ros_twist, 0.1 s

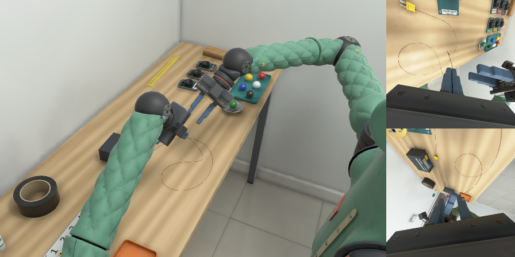R 596 -214 183, 34 70 -63, -85 -7 -53, 30. L 606 -158 152, -12 -62 -78, -29 -73 62, 0. Camera 254 610 834, 30 -73 -62, -91 -41 4

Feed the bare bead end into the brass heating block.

right_twist: {linear: {x: 0.012, y: -0.091, z: 0.053}, angular: {x: 0.00, y: 0.00, z: 0.00}}
right_gripper: {position: 0.030}
left_twist: {linear: {x: 0.136, y: -0.161, z: 0.007}, angular: {x: 0.08, y: 0.08, z: 0.39}}
left_gripper: {position: 0.003}
